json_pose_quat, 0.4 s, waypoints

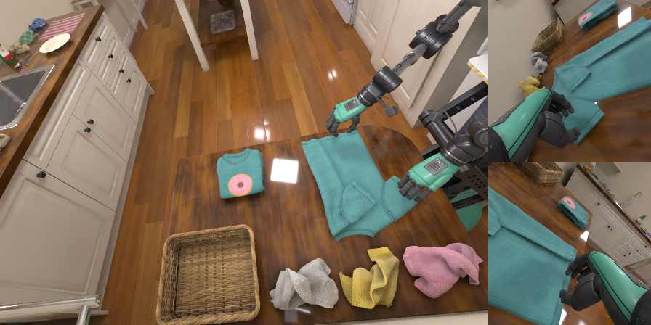R 424 -88 832, 1 -1 -100, 100 0 1, 31, tips 15 25 124, 21 70 125, 4 72 125, -13 71 122, -28 74 110. L 297 156 831, -3 -2 -100, -94 -34 3, 30, tips 15 -25 124, 21 -69 125, 4 -70 125, -12 -70 122, -28 -72 109. Base. Camera 681 465 1556, 13 -56 -82, -98 7 -20
{"right": {"position": [0.424, -0.088, 0.832], "rotation": [0.007, 0.708, 0.706, -0.003], "gripper": 0.031, "thumb": [0.015, 0.025, 0.124], "index": [0.021, 0.070, 0.125], "middle": [0.004, 0.072, 0.125], "ring": [-0.013, 0.071, 0.122], "little": [-0.028, 0.074, 0.110]}, "left": {"position": [0.297, 0.156, 0.831], "rotation": [0.016, 0.817, -0.576, -0.008], "gripper": 0.030, "thumb": [0.015, -0.025, 0.124], "index": [0.021, -0.069, 0.125], "middle": [0.004, -0.070, 0.125], "ring": [-0.012, -0.070, 0.122], "little": [-0.028, -0.072, 0.109]}, "base": [0.000, 0.000, 0.000]}

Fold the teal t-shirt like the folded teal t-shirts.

{"right": {"position": [0.395, -0.097, 0.822], "rotation": [0.004, 0.707, 0.707, -0.001], "gripper": 0.026, "thumb": [0.015, 0.029, 0.124], "index": [0.021, 0.066, 0.125], "middle": [0.004, 0.069, 0.125], "ring": [-0.013, 0.069, 0.122], "little": [-0.028, 0.071, 0.110]}, "left": {"position": [0.294, 0.156, 0.821], "rotation": [0.008, 0.847, -0.532, -0.005], "gripper": 0.027, "thumb": [0.015, -0.026, 0.124], "index": [0.021, -0.068, 0.125], "middle": [0.004, -0.069, 0.125], "ring": [-0.012, -0.069, 0.122], "little": [-0.028, -0.071, 0.109]}}
